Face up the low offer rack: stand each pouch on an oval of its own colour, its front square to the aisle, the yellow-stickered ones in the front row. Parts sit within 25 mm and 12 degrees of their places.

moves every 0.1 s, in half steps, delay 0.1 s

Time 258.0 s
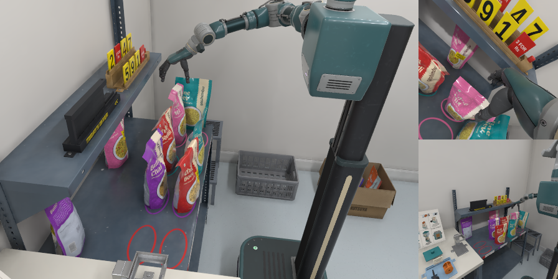C534 R474640568495600500401495491090t515495625i521600625m504599625r487599622l472600605e577573599

B500509500
R502498497 B500521500
B500534500
B501546500
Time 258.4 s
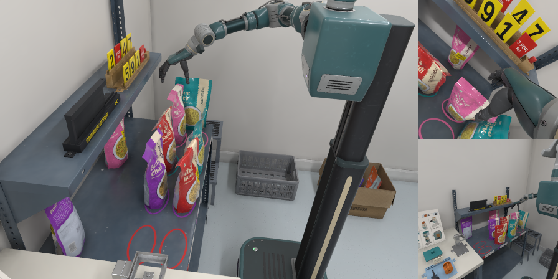C534 R474640566495600499401495491090t515495625i521600625m504599625r487599622l472600605e577573596

B501556500
B501563500
B500568501
B501570501
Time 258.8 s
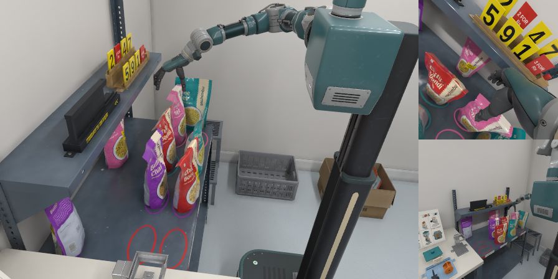C534 R471640544495600499401495491090t515495625i521600625m504599625r487599622l472600605e574573575

B501570500
B501567500
B500563500
B500556500
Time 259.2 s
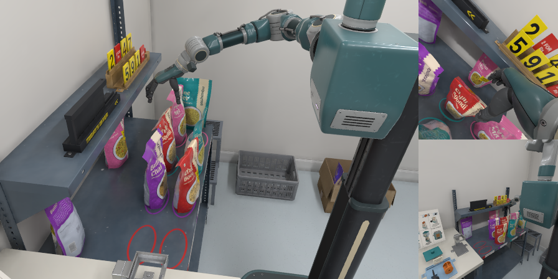C534 R468640516495600500401495491090t515495625i521600625m504599625r487599622l472600605e571573547

B501547500
B501535500
B500523500
B500510500
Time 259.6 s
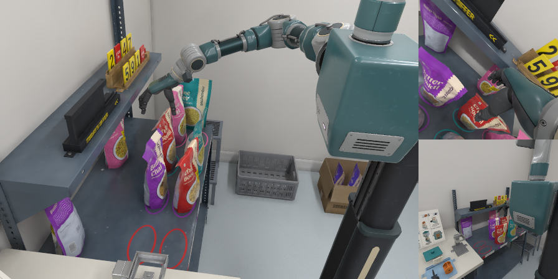C534 R465640496495600500401495491090t515495625i521600625m504599625r487599622l472600605e569573527

hold
hold
hold
hold
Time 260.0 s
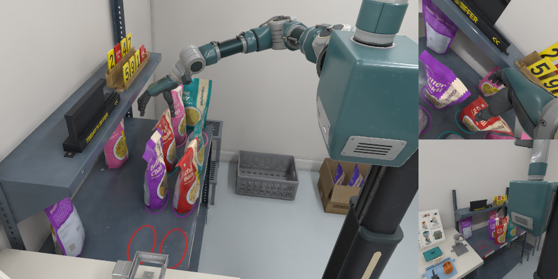C534 R465640495495600499401495491090t515495625i521600625m504599625r487599622l472600605e569573525

R501496491500500500500
hold
hold
hold
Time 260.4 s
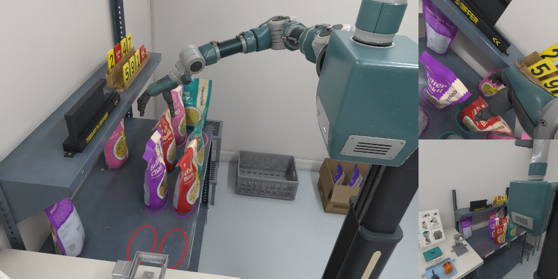C534 R465640494495600499401495491090t515495625i521600625m504599625r487599622l472600605e568573525

R521498478501506498500
R544500454500514496500
R572500425500522493500
R590502410501530491500
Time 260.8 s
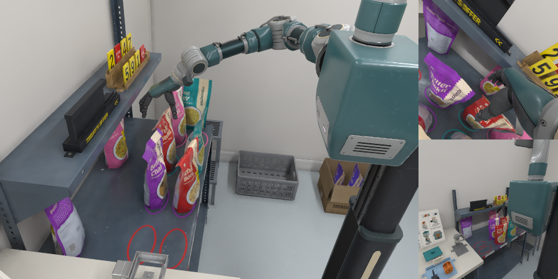C534 R469640490496600500400496495090t515495625i521600625m504599625r487599622l472600605e570573525

R599502399500534488500
R598502401499534490500
R582502416499526490500
R561504439500518493500
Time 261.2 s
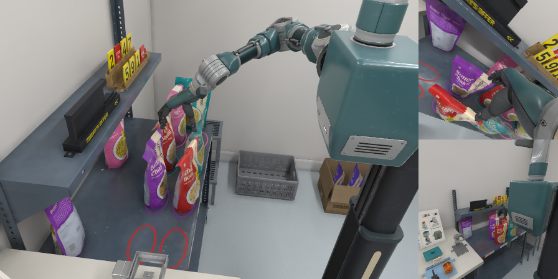C534 R488640472501600499401502517090t515495625i521600625m504599625r487599622l472600605e571575525

R533502466499510494500
R514502485499504497500
hold
hold
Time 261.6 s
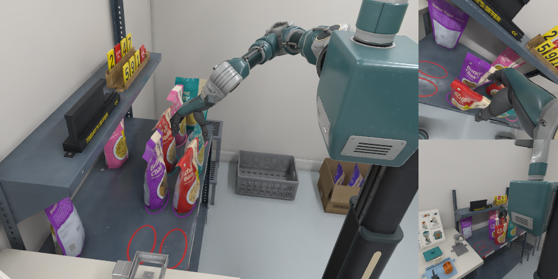C534 R496640464504600498403505526090t515495625i521600625m504599625r487599622l472600605e569578524

R502498497
R502506497t500503499i500495500m500495500r500496500l500496502
R500522496502500504500
R500546496503500507500t500503500
R500566496504502509500t500503500i500498500
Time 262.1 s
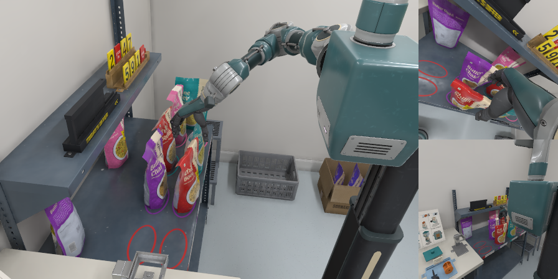C534 R495642464504600499403504526083t515497624i521595625m504595625r487596622l472597606e568579524

R502576497503502511500t500502500i500499500e498528492
R503580495504500509500t500501500e496530491
R505574496502500508500i500501500e497530489
R505568496
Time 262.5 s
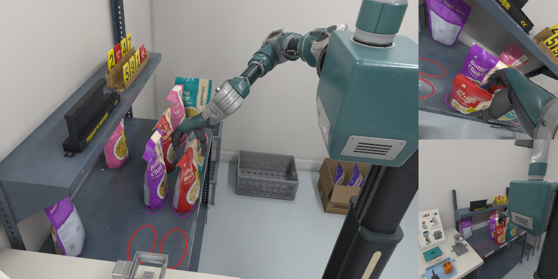C534 R495656463497600501404497527079t515500624i521594625m504594625r487595622l472596607e567585522

R506556499
R504542498
R504526498
hold
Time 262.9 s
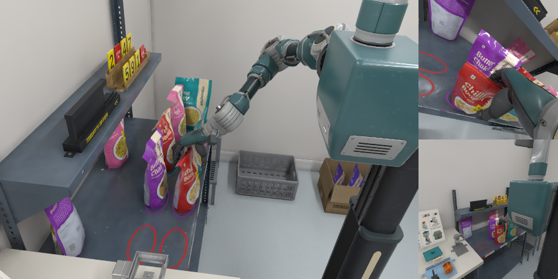C534 R495668463496600501404496527080t515499624i521595625m504594625r487595622l472596607e567590520

hold
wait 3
R500498500
hold
R500498500
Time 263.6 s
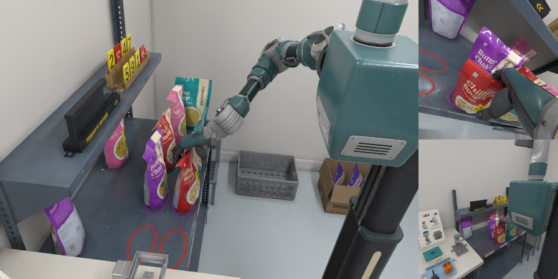C534 R496670463496600501404495527080t515499624i521595625m504594625r487595622l472596607e567591520

hold
hold
Rt500515500i500487501m500487500r500486500l498498501
Rt500531500i501484501m499489502r499484500
Rt499532499i503492502m499491502r499485500
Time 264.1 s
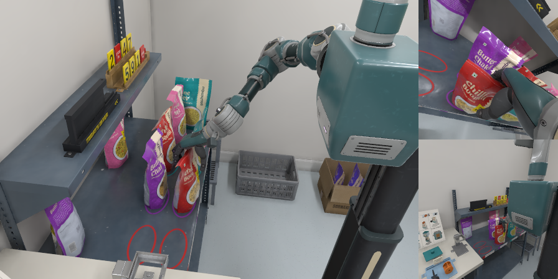C534 R495670463496600501404495527064t515508625i521587626m504587625r487587622l471595607e567591520

Rt502532495i502493502m500491502r500488500
Rt504530492i501493501m500489500r501489500l500499500
Rt504524492i499489500m500488499r501489500
Ri499488500m500488499l500498500
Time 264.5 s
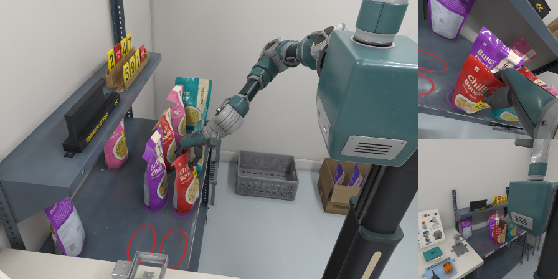C534 R495670463496600501404495527013t517547620i523576628m503575627r487572622l470593608e567591520

Ri499489499m501488498r500495499l501495501
Ri499487498m501489498l501494501
Ri499486498l502494501
Ri499488498l501495501
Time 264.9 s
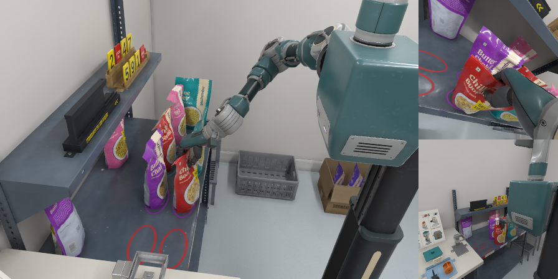C534 R495670463496600501404495527003t517549620i522568628m504566627r487566622l471587609e567591520

Ri499488498
Ri499489498l500498500
hold
R501492498
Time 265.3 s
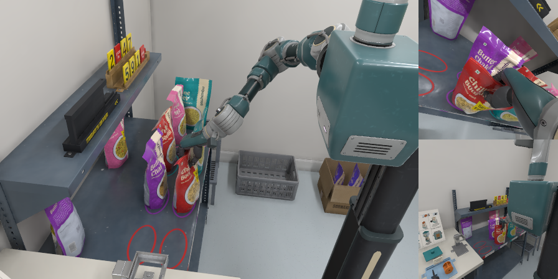C534 R495670463496600501404495527002t517547621i522563628m504564627r487566621l472583609e567591520

R501480498502500501500
R500462496
R498446492i499492498
R489438479500496500500
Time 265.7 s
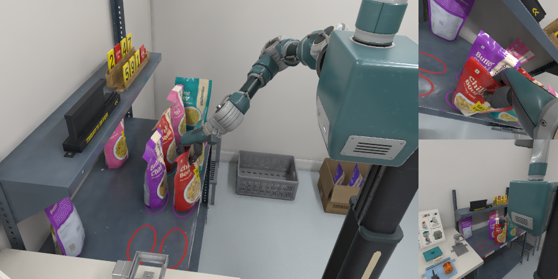C534 R495665463495600501404495527002t516547621i522563628m504564627r487566621l472583609e567590520

R482442461500492500500
R474454428500488500500e450514481
R473470394500484500500e429536463
R477484369500480500500e414550445
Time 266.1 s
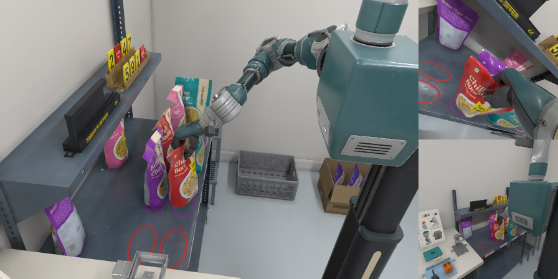C534 R491655454495600501402495521002t517547621i521563628m504564627r487566621l472583609e563589519

R484494359500480500500m500496499e412556432
R490498360500480500500e418556424
R495502370500484500500e429552421
R502504393500490500500e445542429
